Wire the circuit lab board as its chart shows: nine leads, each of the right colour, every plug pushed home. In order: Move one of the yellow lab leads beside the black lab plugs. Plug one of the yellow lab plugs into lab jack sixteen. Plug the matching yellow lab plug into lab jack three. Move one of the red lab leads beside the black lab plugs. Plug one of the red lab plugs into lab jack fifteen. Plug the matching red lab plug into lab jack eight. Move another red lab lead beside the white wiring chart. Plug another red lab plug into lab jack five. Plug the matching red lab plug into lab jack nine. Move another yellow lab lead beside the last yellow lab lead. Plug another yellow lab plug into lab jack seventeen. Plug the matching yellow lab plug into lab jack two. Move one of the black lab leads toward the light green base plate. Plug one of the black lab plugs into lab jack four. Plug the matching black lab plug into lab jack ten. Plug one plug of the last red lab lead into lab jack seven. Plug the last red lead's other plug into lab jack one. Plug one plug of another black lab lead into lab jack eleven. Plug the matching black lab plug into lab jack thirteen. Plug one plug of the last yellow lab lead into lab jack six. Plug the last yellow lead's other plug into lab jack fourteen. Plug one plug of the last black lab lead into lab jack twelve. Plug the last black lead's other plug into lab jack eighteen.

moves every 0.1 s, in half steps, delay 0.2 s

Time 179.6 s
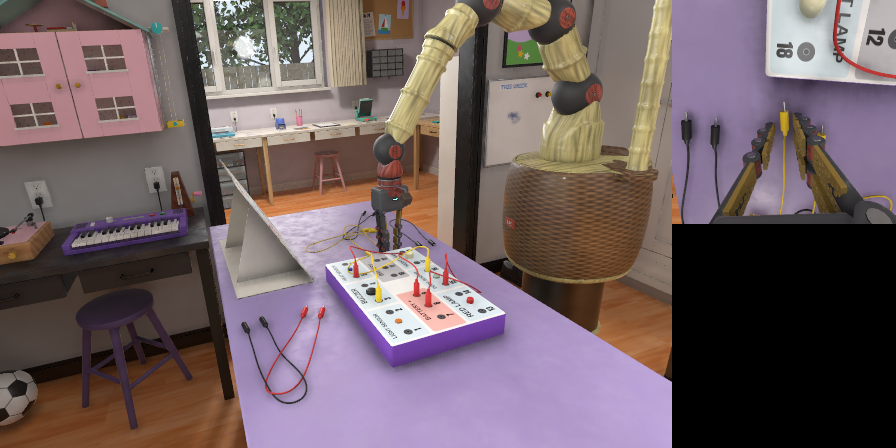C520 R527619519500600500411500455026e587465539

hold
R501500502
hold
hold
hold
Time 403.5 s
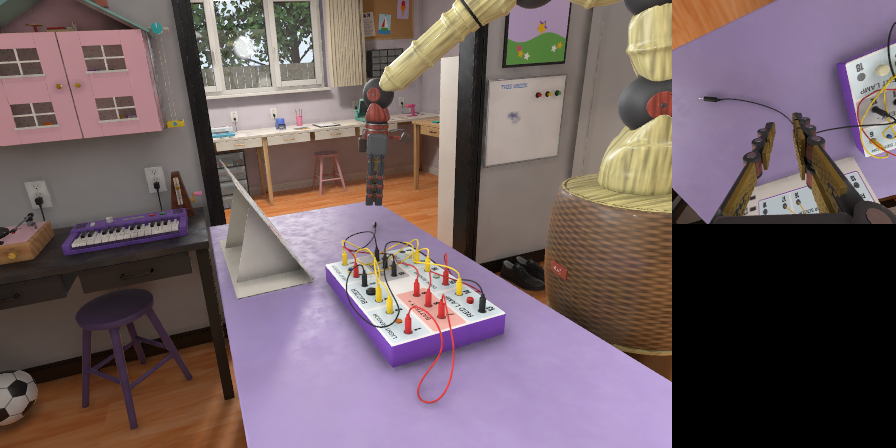C520 R517585536493600498509499400026e606461505

R509500564505424497500
R509498564505424497500
R507500565505424497500
R508502567506424499500
R508508562504428500500
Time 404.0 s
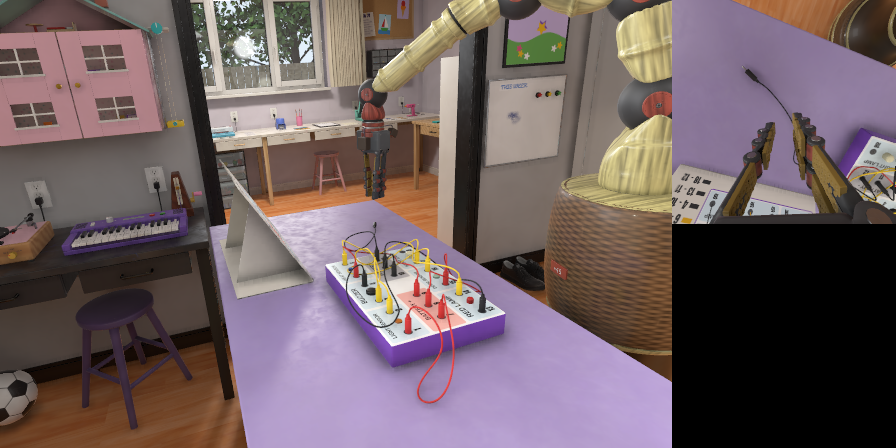C520 R519586554498600497572499430026e602466515

R506534552504440500500
R506560538504456500500
R506564519503476498500
R503544505503492501500
R501520497501498502500
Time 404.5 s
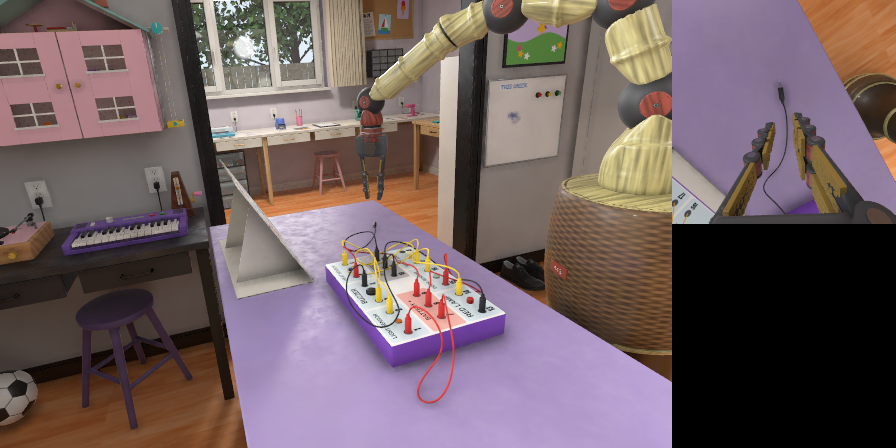C520 R520594570500600499598499482026e598473523

hold
hold
hold
hold
R501498495
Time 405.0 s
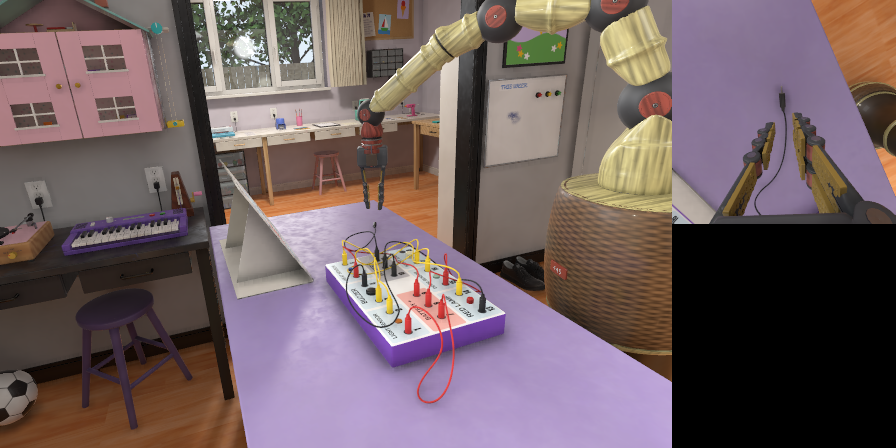C520 R520600571500600500599499486026e596476524

hold
R501496495
hold
hold
hold
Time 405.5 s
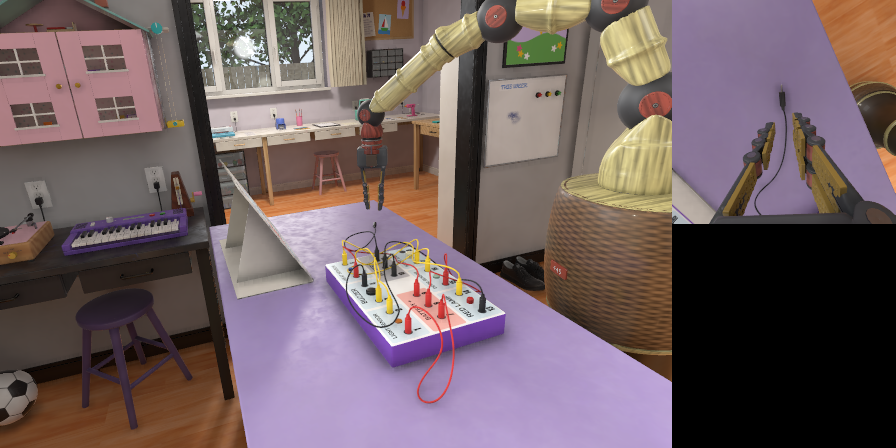C520 R519600570500600500599500486026e596476524

R503524510500498500500
R504552519500494500500
R505570518500494500500
R502564515501496502500
R504552507
R504534500
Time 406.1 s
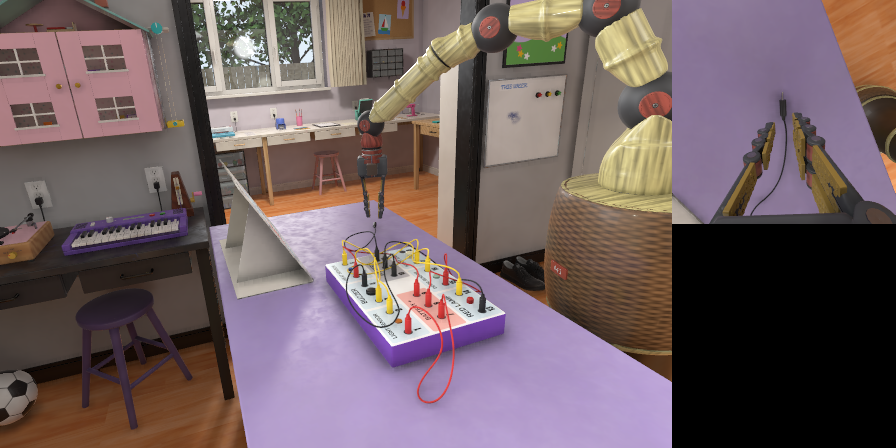C520 R520610573501600499599499489026e593483527

R503516498
hold
hold
R502500499500500500485
hold
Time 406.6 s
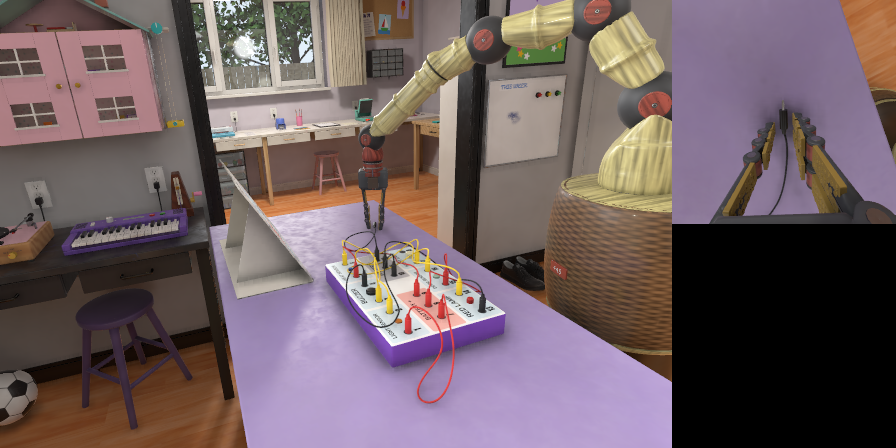C520 R520619574500600500599500490026e592488529

hold
R503502498
hold
hold
R501498497501500502497
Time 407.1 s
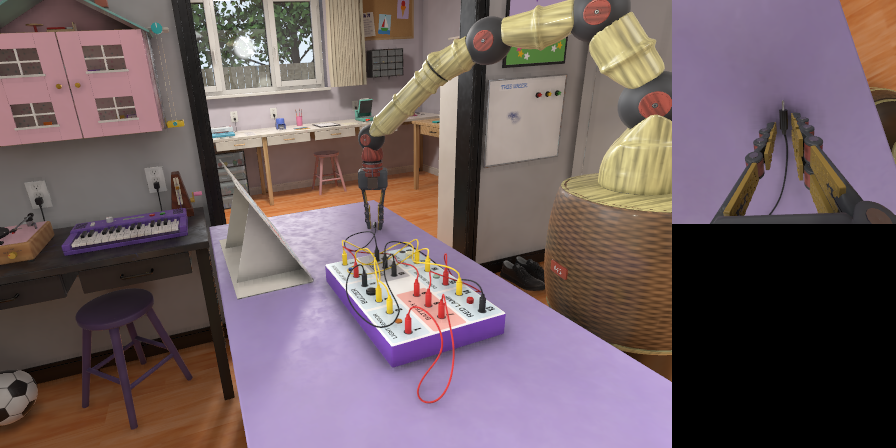C520 R520619574501600499599499490019e591488529

R501500497
hold
hold
R502470499
R502442496500504500500
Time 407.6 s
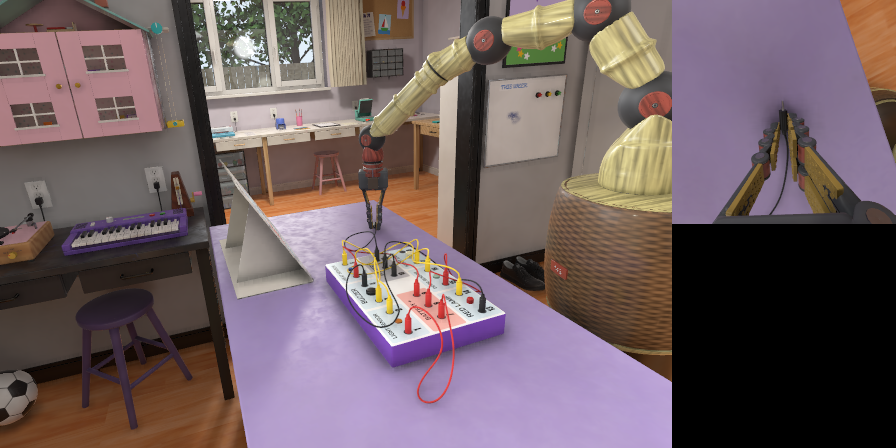C520 R520619574500600500599500490011e592488529

R502420487500520500500
R505424472500540500500
R506448462500558500500
R506478453500570500500
R505496451500576500500
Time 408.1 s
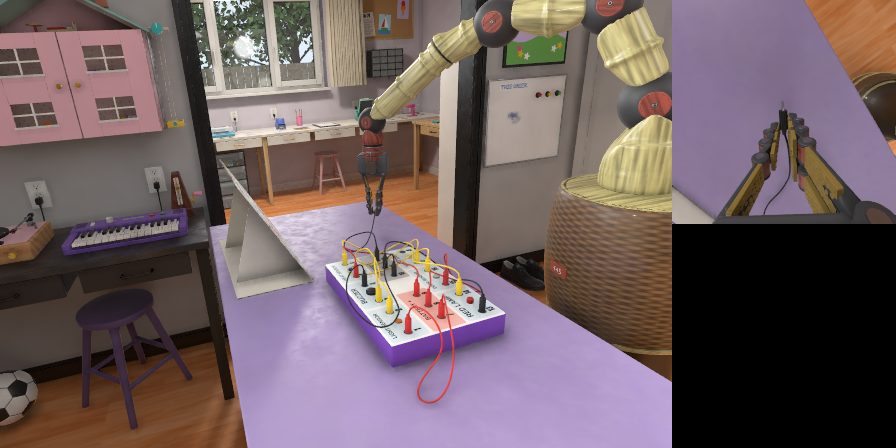C520 R520604571500600500595500470011e595479526

R504496454500578500500
R507494452498578501500
R507492452498578501500
R508494449498578501500
R506494450498578501500
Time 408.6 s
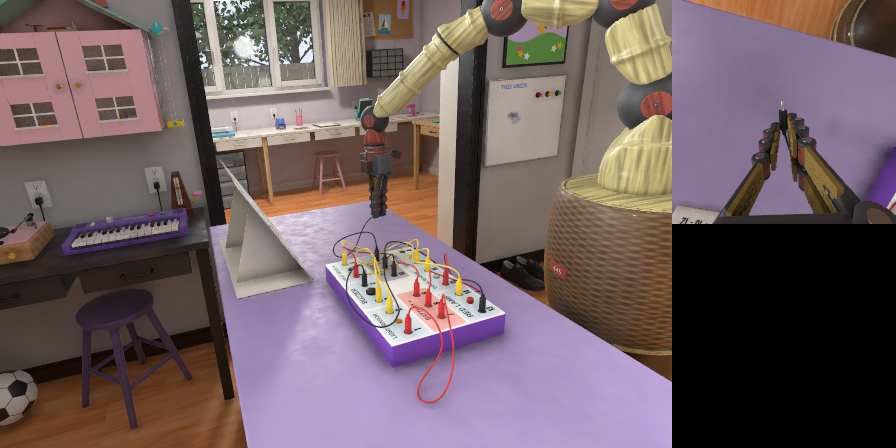C520 R521604558500600500552500415011e597473519

R506494450498578501500
R506494450497578499500
R506496453498578501500
R506496453500576504500
R506494453502574508500
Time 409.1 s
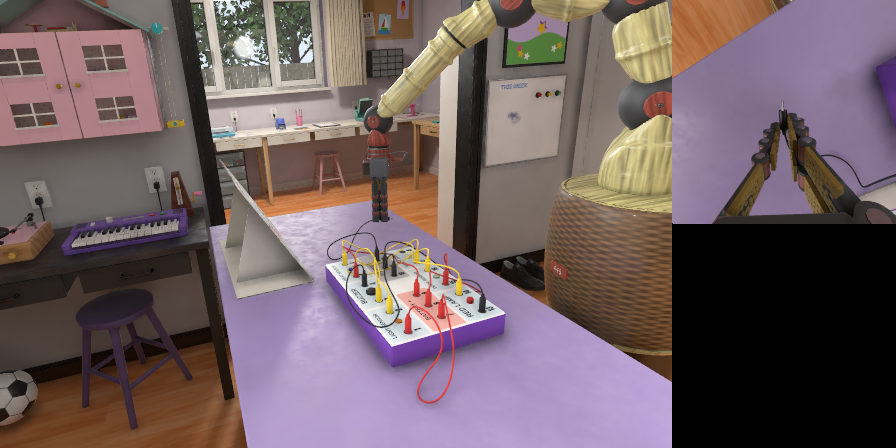C520 R523603545500600500482500402011e598469513

R507492455507574512500
R508494457512570516500
R504494459515564519500
R504494459520558519500
R504494459524550518500
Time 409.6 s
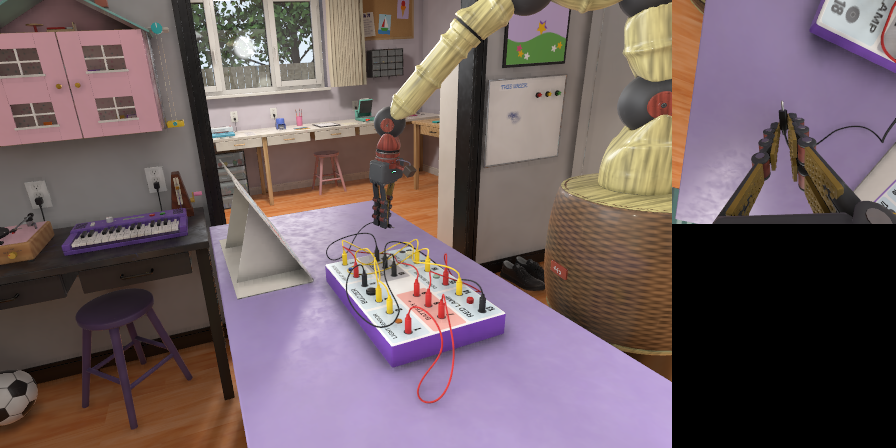C520 R524603534492599510425500434011e603464504

R507494452531536519500
R508496445538524518500
R511506434537512516500
R513520430533504513500
R515526441524502509500
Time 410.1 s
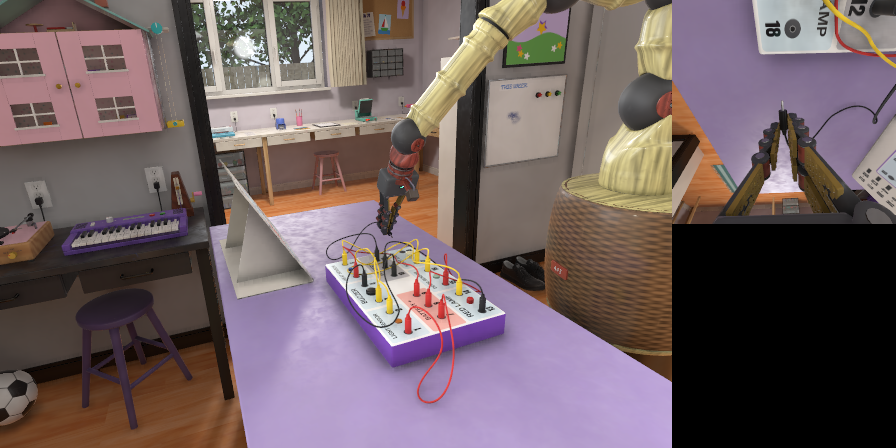C520 R525602521483590541407499464011e611465489

R513528458e490526471
R510518481501500502500e486510487
Re492502498
hold
R503496501
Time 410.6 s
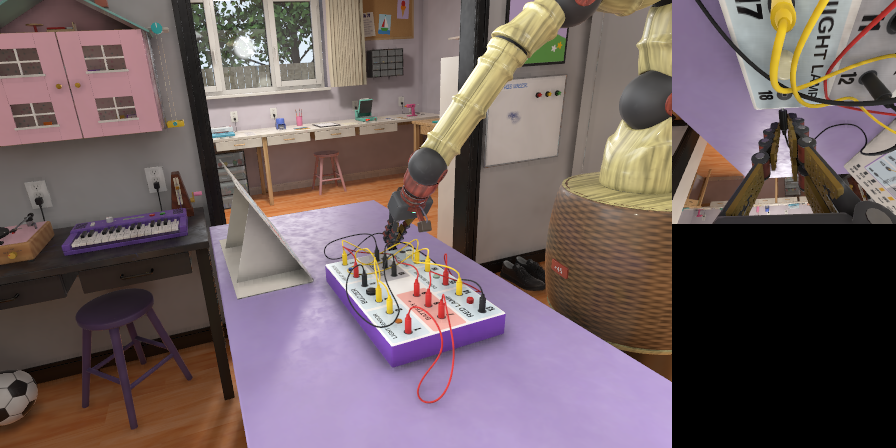C520 R528608510479582553406498465011e612473478

hold
hold
hold
R502498503
hold
hold
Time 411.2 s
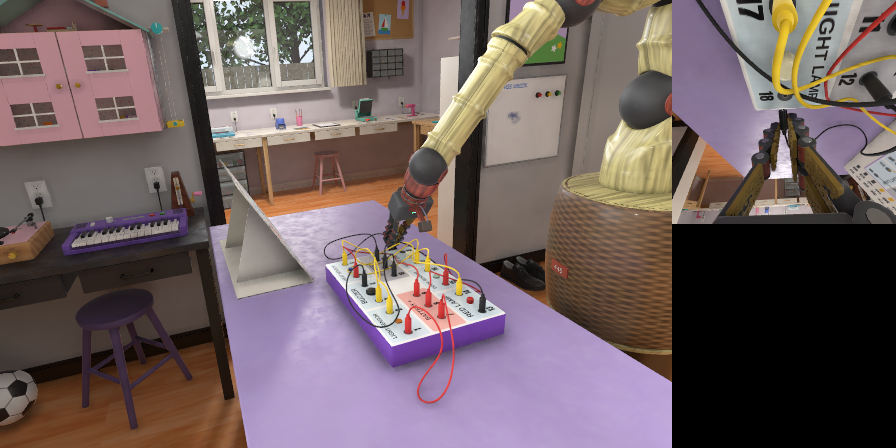C520 R528608510478582553406498465011e612473478

R501496502
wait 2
R501500497
R501498495
R504486491496500498500
R506474490492500498500
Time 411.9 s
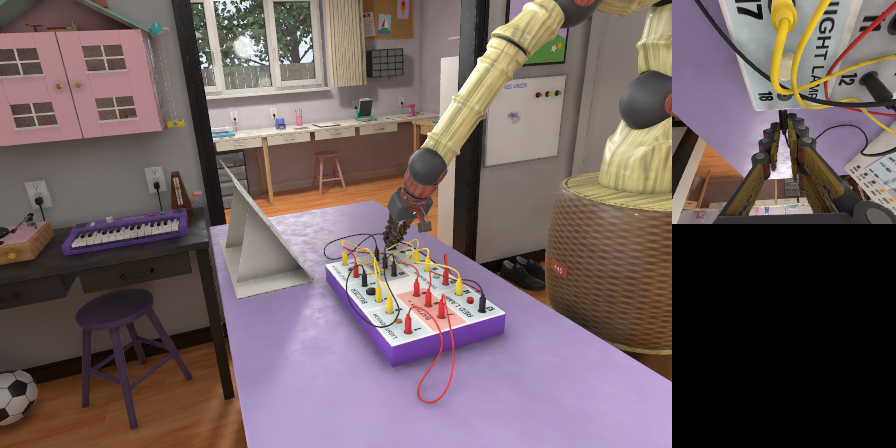C520 R528609510479582553406498465011e612473478

R506472487489500497500
R508476486485500495500
R507478484483500494500
R507480484483500494508
R509486483484498493500
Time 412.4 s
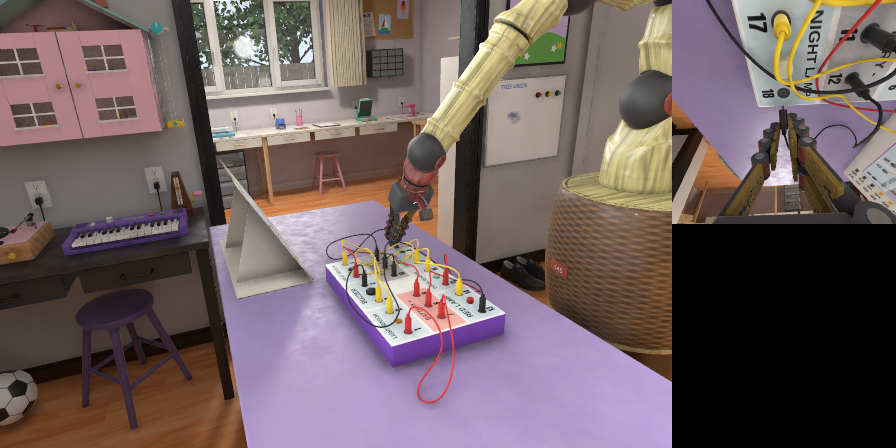C520 R529604506481587545406498465012e614468479

R506490487488500495490
R503492498494500497500
R500484504
R500460504498502501500
R503446498500514500500
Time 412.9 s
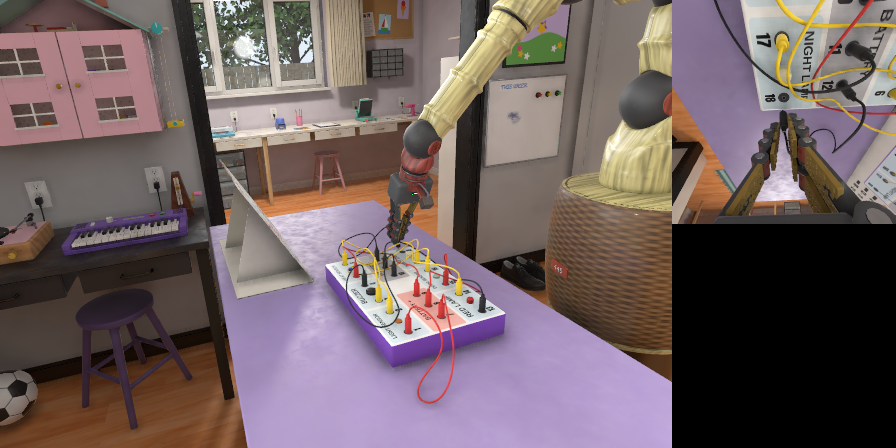C520 R530601503485592536407499464011e614463481

R508456486500538500500
R508476474500558500500
R508494470499566498500
R508506474499558498500
R508522486500534500500
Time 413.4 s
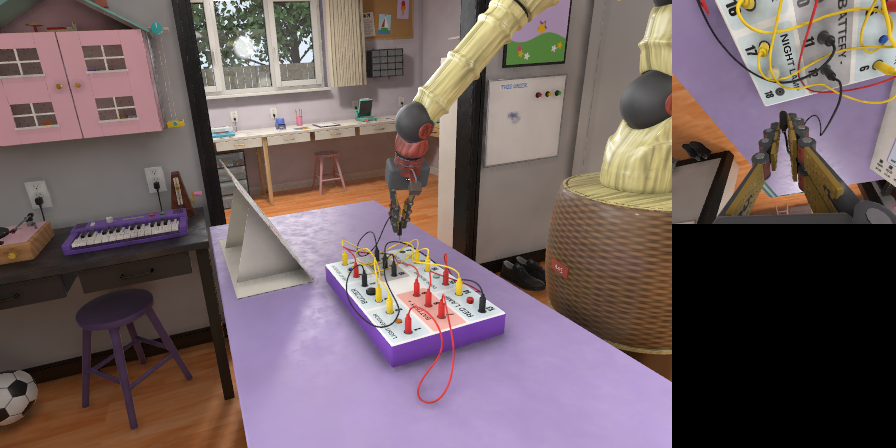C520 R531592500496592539400498494011e614460479

R507528496500512500500
R505518501
hold
hold
hold
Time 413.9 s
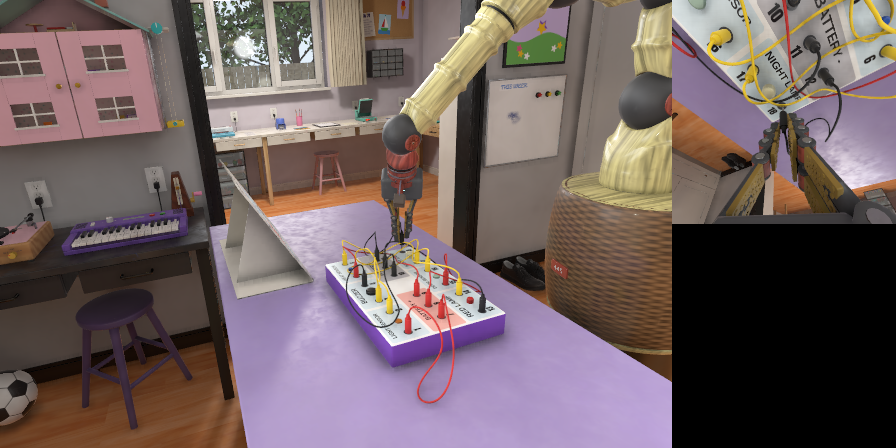C520 R532597497505592539401499516011e607464477

R503502501504500500500
R504504500509500500500
R504506500
R503506501
R502506503
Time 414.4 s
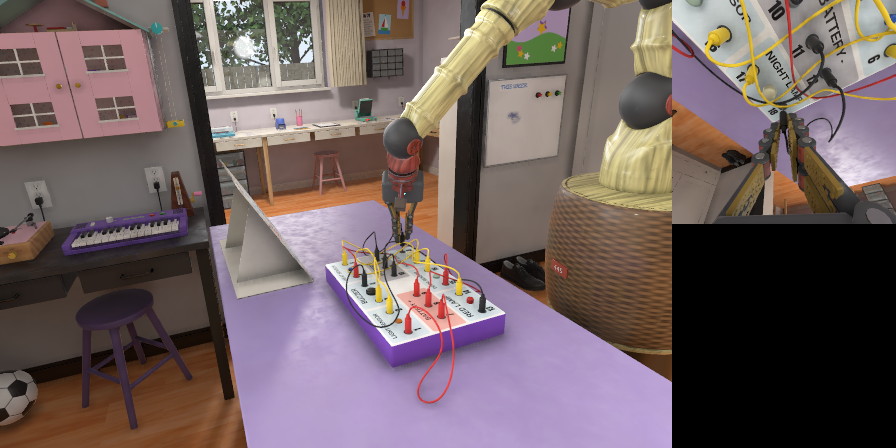C520 R532598497505591542401498516011e607465476

R502506503
hold
R504502502
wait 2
R503508501
R503514501
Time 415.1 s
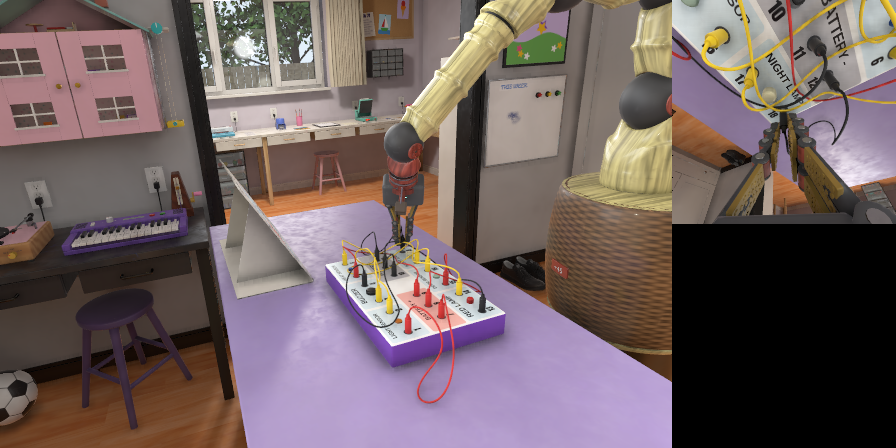C520 R532600497505591542401498516011e606466476

R503518501
R503520501
R504522502
R505518504496500500500
R504516507491500500500
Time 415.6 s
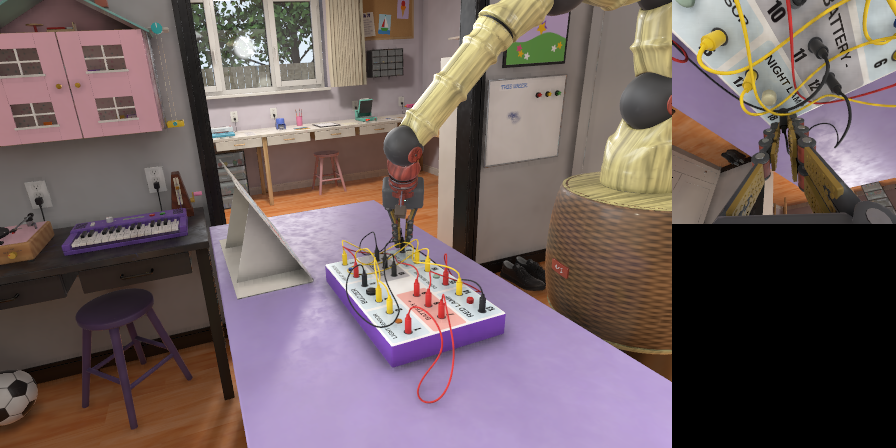C520 R532602497505590543401498516011e605468476

R504514507
R505508504500500500500
R503502501507500501500
hold
hold
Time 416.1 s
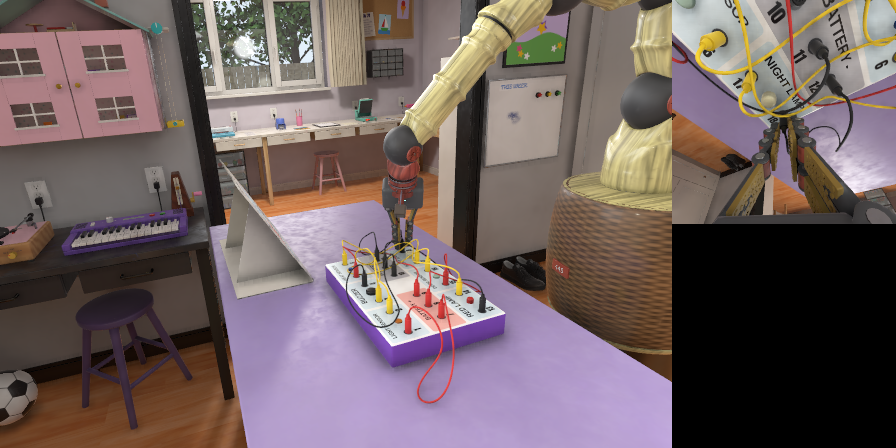C520 R532603497505592540401498516011e605468477

R502500503
hold
R502500503500500500510
Re477494497
Re477494497
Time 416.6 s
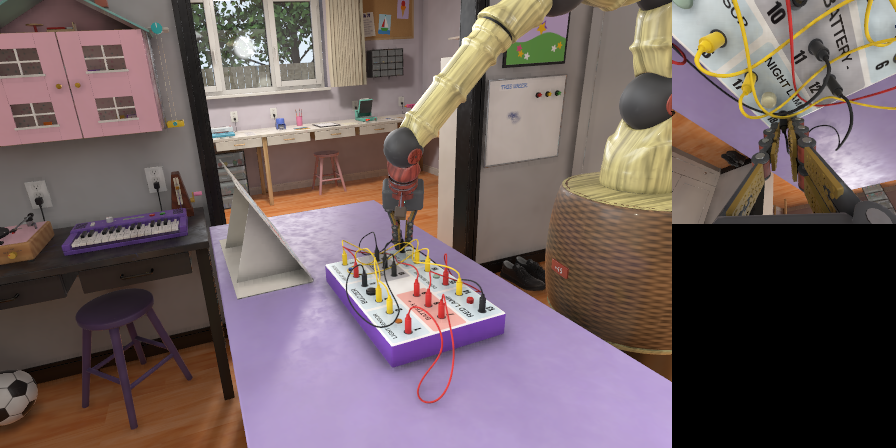C520 R532603496505591542401498516011e605468476

hold
hold
hold
R504494500
R502478492
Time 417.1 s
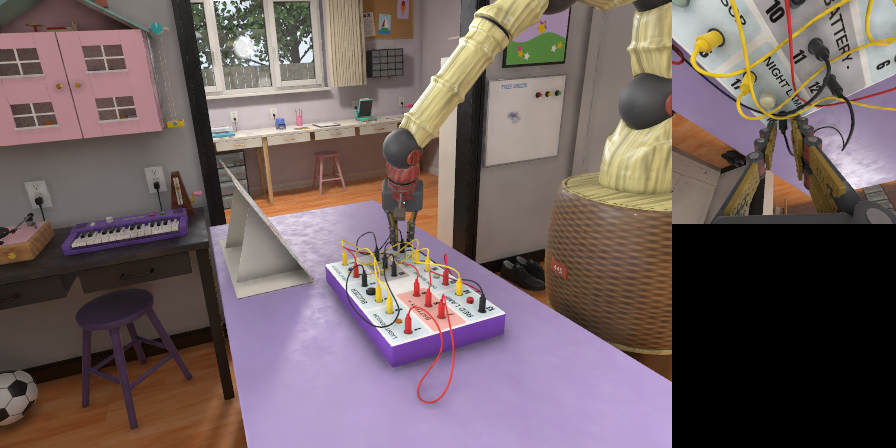C520 R532603497505591542401498516021e603467476

R500458484500500500505
R498440480494500501500
R500434484485500502500
R500434491474500503500
R502444499467500503500
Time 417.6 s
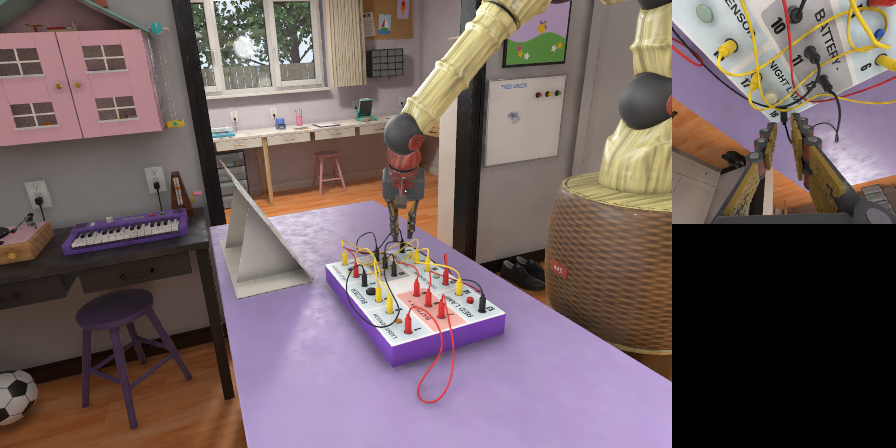C520 R532594493504592539401498516021e607463475

R499456503471500502500
R501468502480500502500
R500482500489500501500
hold
hold
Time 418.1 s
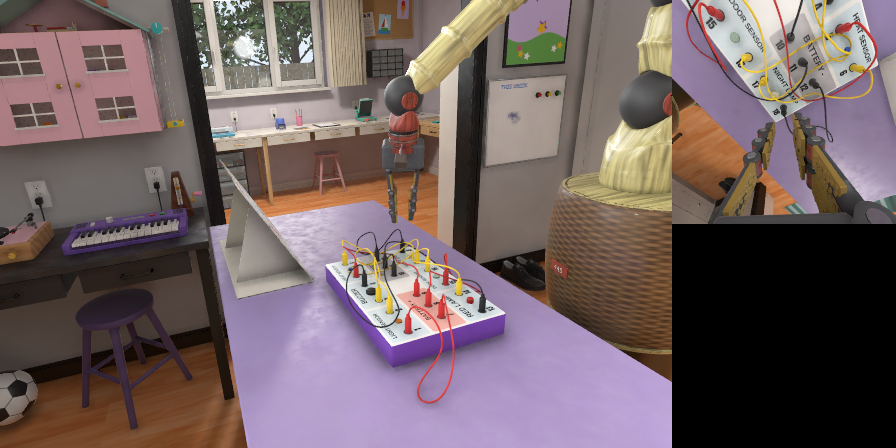C520 R532583492502598519401499516026e615453481

R505466513493500499534
R506430527487500501500
R508400539483500503500
R510392542480500502500
R508408534482500501500
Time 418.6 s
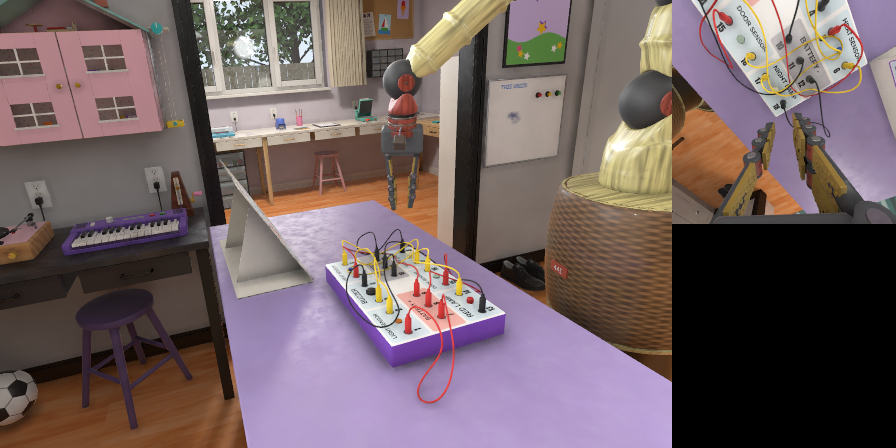C520 R532576494501599513401499516026e619449484

R504438523488500500500
R501470511495500499500
hold
hold
hold
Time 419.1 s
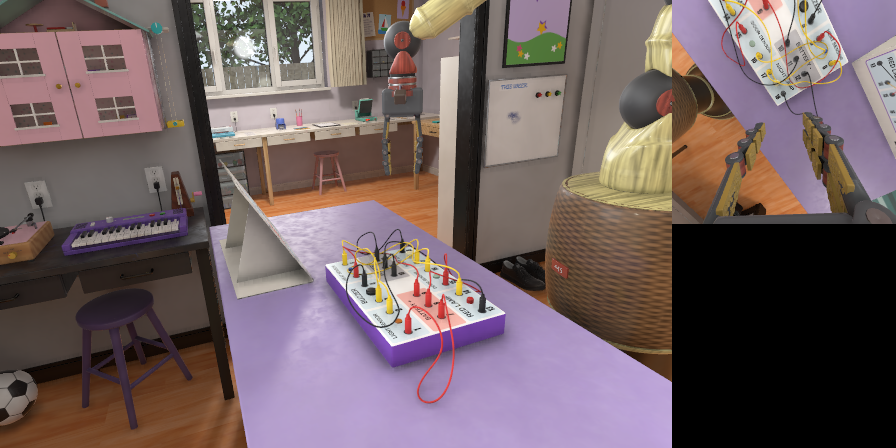C520 R533556502500600500401500516059e627441488

hold
hold
hold
hold
R503496501
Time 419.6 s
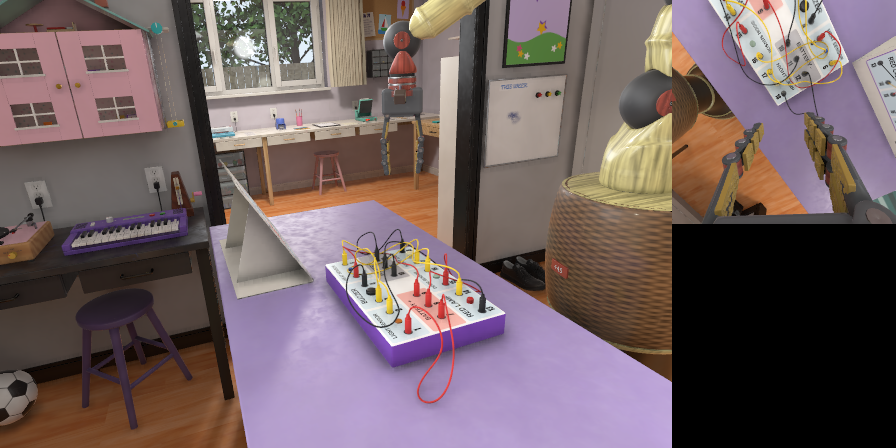C520 R533556501500600500401500516060e627441488

hold
hold
hold
hold
hold
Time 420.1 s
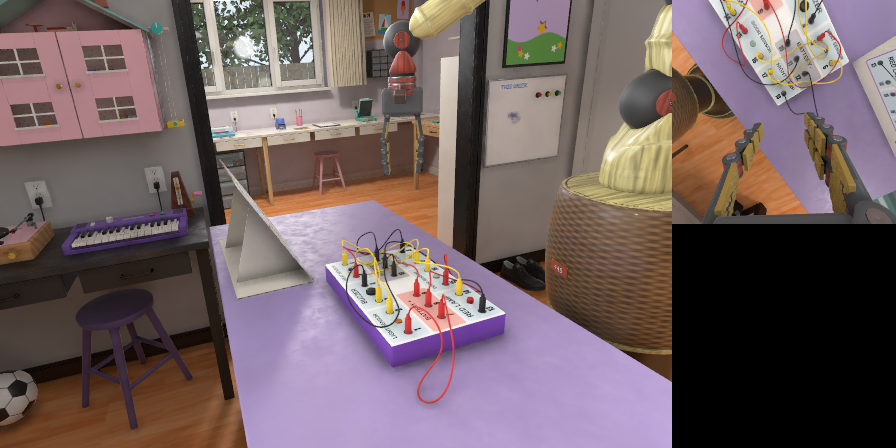C520 R533556502500600500401500516060e627441488

done
